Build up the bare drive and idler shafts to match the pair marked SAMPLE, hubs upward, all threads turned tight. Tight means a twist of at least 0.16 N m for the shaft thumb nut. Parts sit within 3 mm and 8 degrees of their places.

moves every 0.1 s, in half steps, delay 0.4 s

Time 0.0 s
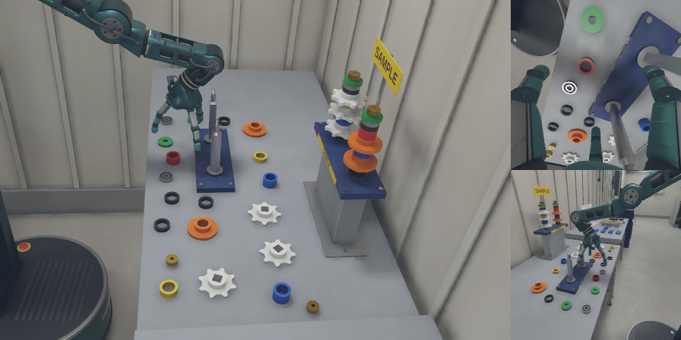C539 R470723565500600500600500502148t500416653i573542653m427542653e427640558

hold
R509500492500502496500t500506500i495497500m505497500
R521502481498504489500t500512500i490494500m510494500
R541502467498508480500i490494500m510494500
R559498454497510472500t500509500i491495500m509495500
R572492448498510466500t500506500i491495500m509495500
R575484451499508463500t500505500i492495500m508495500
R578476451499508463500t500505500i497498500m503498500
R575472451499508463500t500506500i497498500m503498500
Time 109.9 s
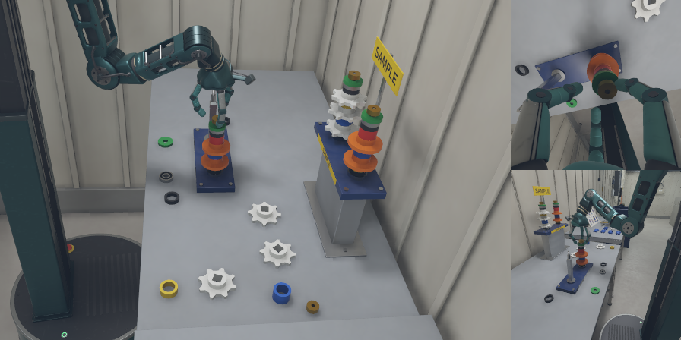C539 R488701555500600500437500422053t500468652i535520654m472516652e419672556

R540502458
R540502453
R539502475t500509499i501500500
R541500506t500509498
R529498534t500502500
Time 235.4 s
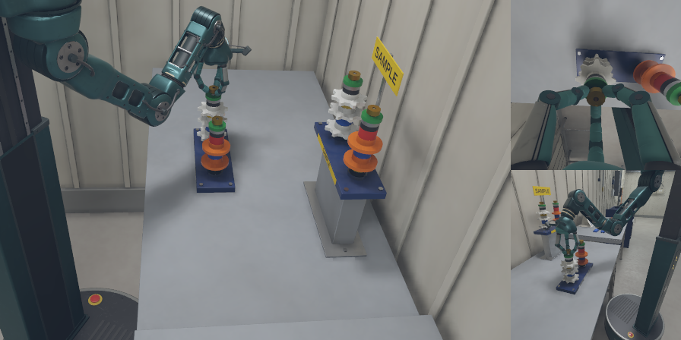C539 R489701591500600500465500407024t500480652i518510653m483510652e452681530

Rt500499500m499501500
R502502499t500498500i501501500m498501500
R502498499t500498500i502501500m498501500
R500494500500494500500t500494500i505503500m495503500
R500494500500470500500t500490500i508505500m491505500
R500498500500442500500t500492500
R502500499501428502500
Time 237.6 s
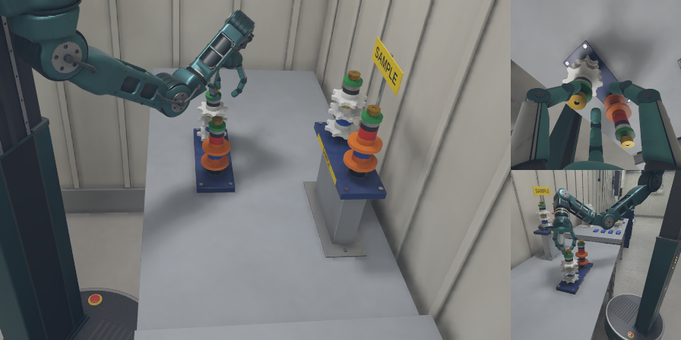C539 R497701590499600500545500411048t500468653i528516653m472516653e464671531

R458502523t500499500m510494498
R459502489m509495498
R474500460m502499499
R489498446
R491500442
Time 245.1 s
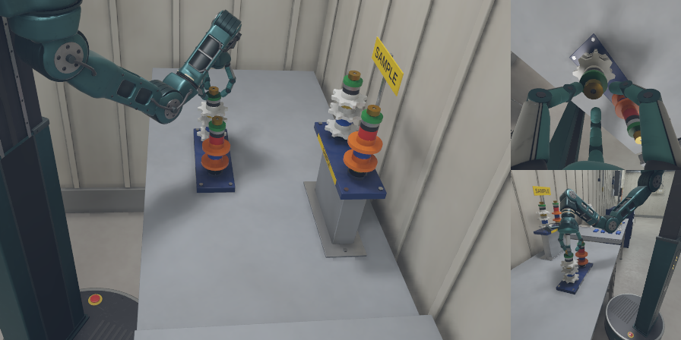C539 R488701584500600500545500411048t500467652i528516653m473516653e458679527

R514500538t500508499
R481496542t500502500
R460498535t500499500
R455500538t500498500
R455500545m506497498
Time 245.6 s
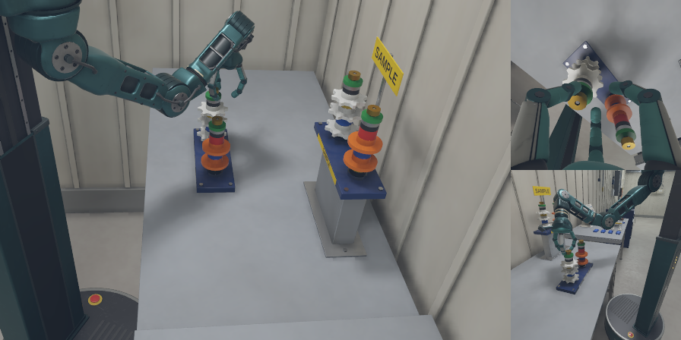C539 R497702590499600500545500411048t500468652i528516653m473516653e464671531

R458500523m510494497
R459502489m510494497
R473502458m502499500
R489498446
R492498444m498501501
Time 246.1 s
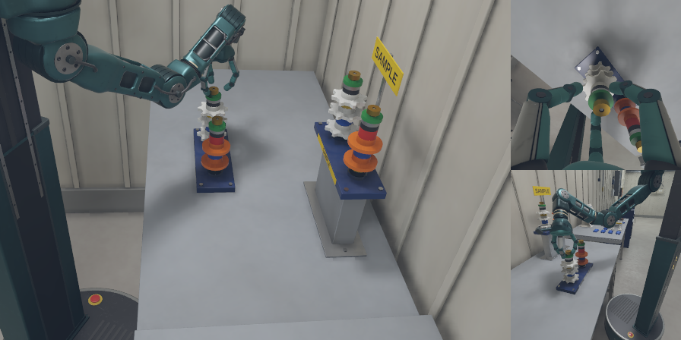C539 R488701599500600500545500411051t500468652i528516653m469518653e458671536

R486502441i493496498
R502500452i489494497
R529498471i490494497
R548500495i497498499
R550502514i501500501
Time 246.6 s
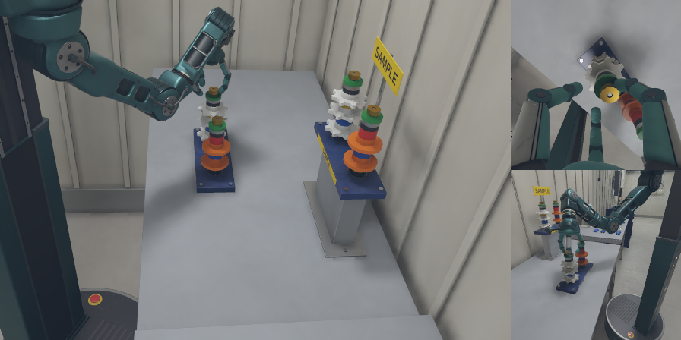C539 R483702589500600501545500411054t500468652i536521654m473516652e455680529

R553502519i502501501
R559502516t500505499
R540502525t500508499
R511500538t500508499
R479498543t500502500
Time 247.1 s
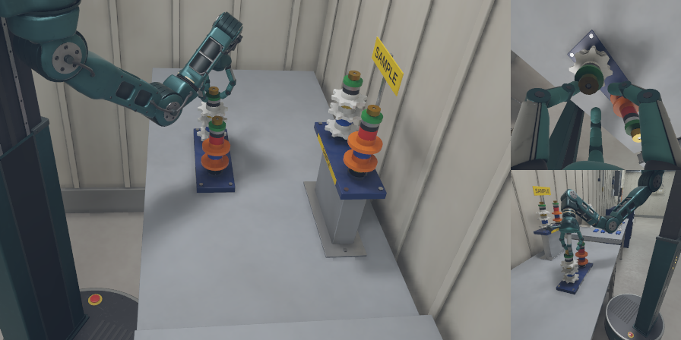C539 R490701586499600500545501411051t500462653i527515652m473516653e461676529

R461498537t500499500
R455498538
R454500544
R456500524m511494498
R459502489m510494497
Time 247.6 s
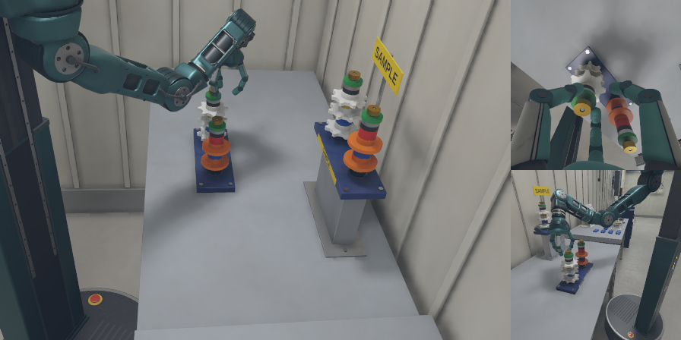C539 R496702593500600499544499410049t500470652i528516652m469518653e462670533

R474502460m503498499
R489498446m499500500
R491498442
R489502442
R512500477i490494498
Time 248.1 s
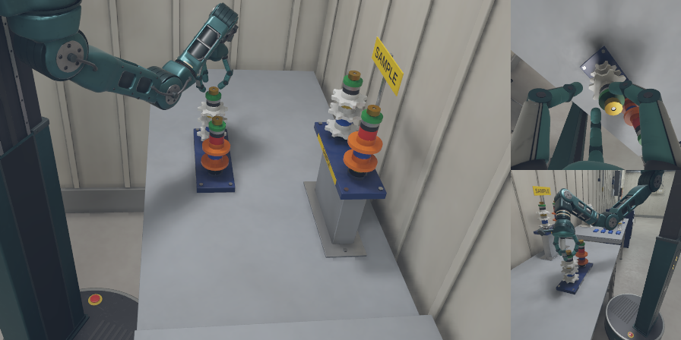C539 R484702597500600500545500411046t500468652i528516652m474515652e456675533

R539498519i489494497
R540500528i492496498
Ri498499499
Ri501501501
R499498498i503502501
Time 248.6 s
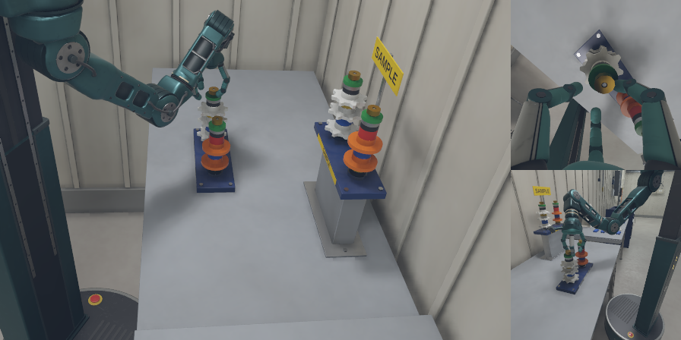C539 R485701588500600501545501411049t500468652i530517653m472516652e458677530

hold
Rt500503500i498499500m502499500
Rt500505500i496498500m504498500
Rt500505500
Rt500505500i496498500m504498500
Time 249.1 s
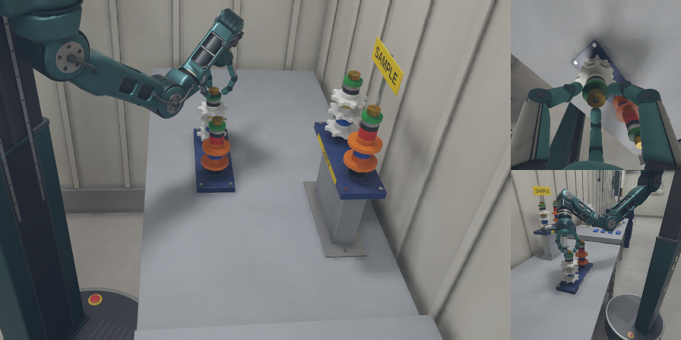C539 R489702591500600500545500410047t500468652i527516652m472516652e459675531

Rt500505500i496498500m504498500
Rt500505500i496498500m504498500
Rt500505500i496498500m504498500
Rt500505500i496498500m504498500
Rt500505500i496498500m504498500
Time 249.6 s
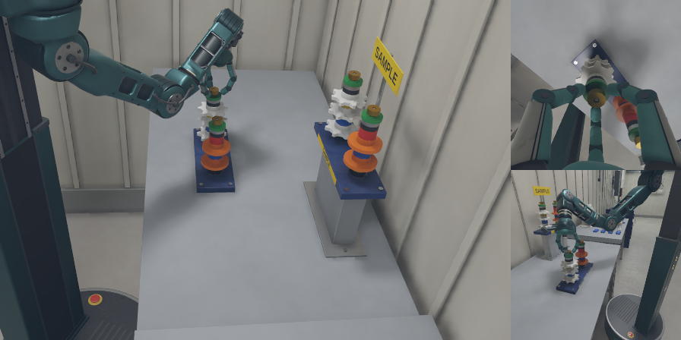C539 R489702591500600500545500410037t500474652i523513652m477514652e459675531

Rt500501500i499500500m501499500
Rt500509496i488493494m513493494
Rt500519489i477487485m524486485
R500500500500504500500t500525485i469482478m531482478
R500498500500522500500i470483479m530483479
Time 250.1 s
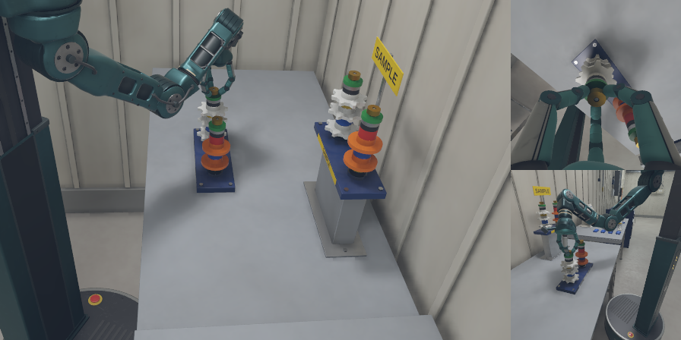C539 R489701591500600500545500410027t500479653i519511653m480511653e459675531

R502498499500540500500t500523487
R501498497502550499500t500522488
R499498498502550499500
R499498498500532500500
hold
hold
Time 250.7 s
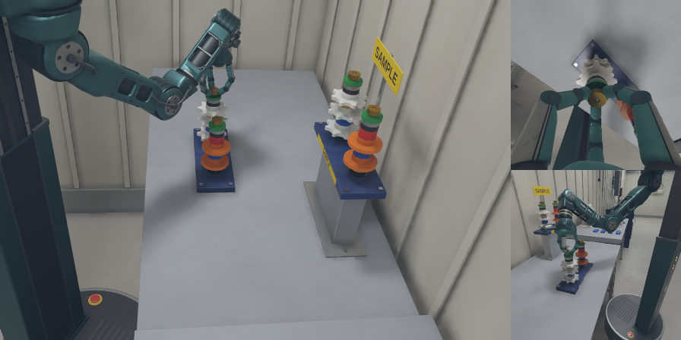C539 R489702591500600500527500404023t500482651i518510651m482511652e457678530

hold
hold
R499496498500502500500
R498496497
hold
hold
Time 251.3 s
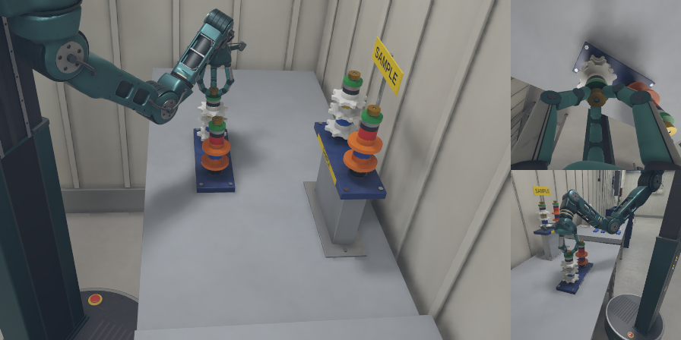C539 R489702591500600500509500400023t500482651i518510651m482510652e456679530

R498496497500524500500
R498496497500544500500
R498496497500554500500
R499496498500552500500
R499496498502534499500
hold
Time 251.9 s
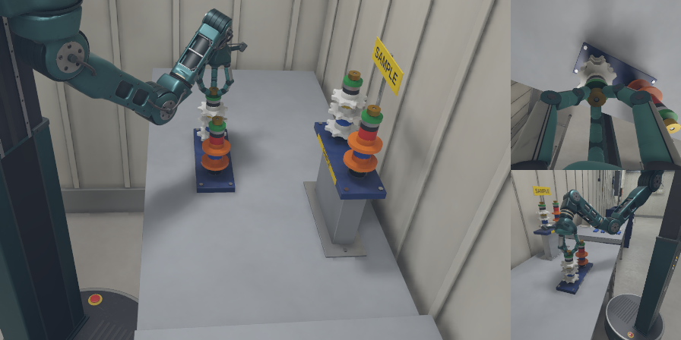C539 R489702591500600500494500400023t500482651i518510651m483510651e454680529

hold
R499498498t500518491i477487486m522488486
Rt500506497i492495496m508496496
Rt500499500i501500500m499500500
R499498498498504501500t500499500
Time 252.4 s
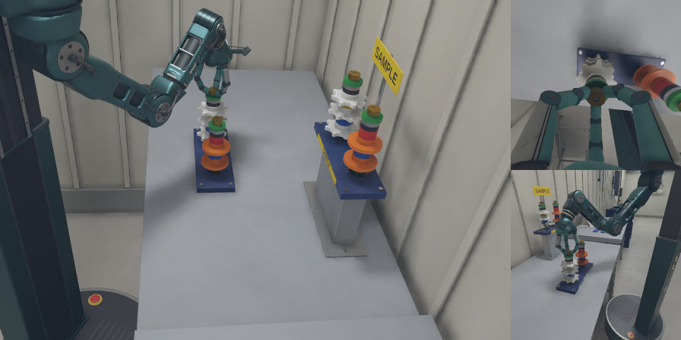C539 R489702591500600501472501404023t500481652i518510651m483510651e452682530

R499498498t500499500i501501500m499501500
R499494498t500499500i501501500m498501500
R499480498t500494500i505503500m495503500
R498462497t500487499i511506500m490506500
R491444485t500482499i514508500m486508500
R483436471500498500500t500482500i516509500m484509500
R480446470500500500500
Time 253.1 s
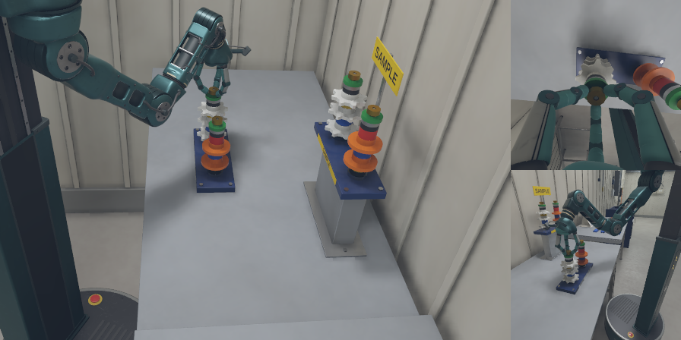C539 R489701591500600500470500404030t500478653i521512652m480511652e452681530

R483464475
R490484487
Rt500499500
R500500500
hold
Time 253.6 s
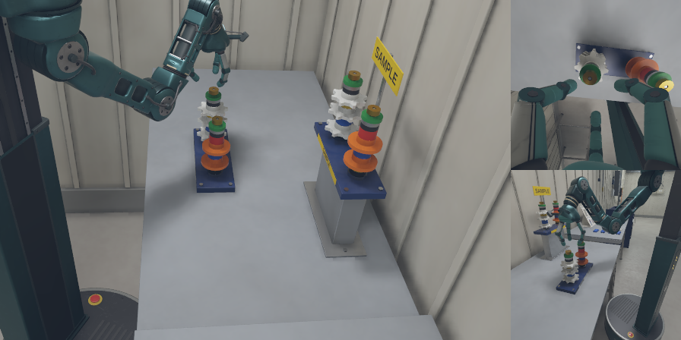C539 R486687585500600501470501405071t500456652i538522652m463522652e454678532

hold
hold
hold
hold
hold
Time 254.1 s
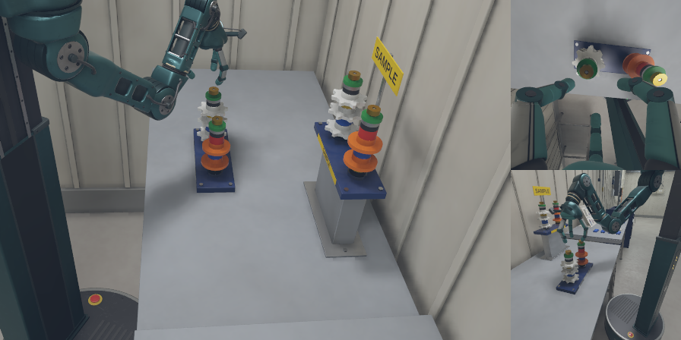C539 R485686584500600500470500405074t500455652i540523652m461522652e454678532

hold
hold
hold
hold
hold
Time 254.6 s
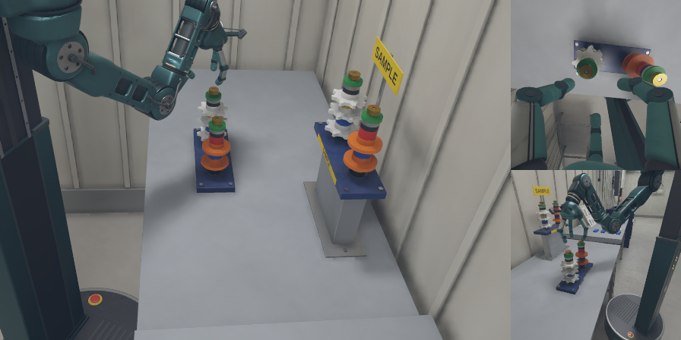C539 R485686584500600500470500405074t500455652i540523652m461522652e454678532

hold
hold
hold
hold
hold
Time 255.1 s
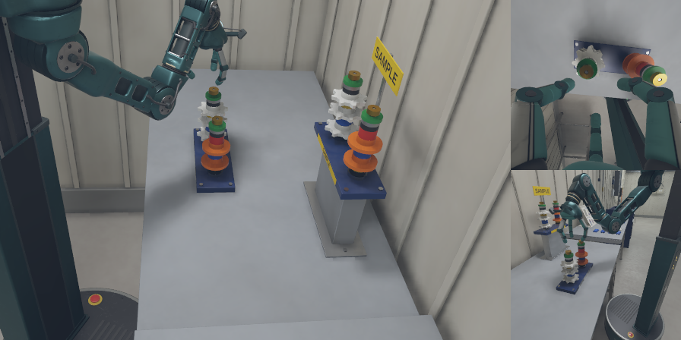C539 R485686584500600500470500405074t500455652i540523652m461522652e454678532

done
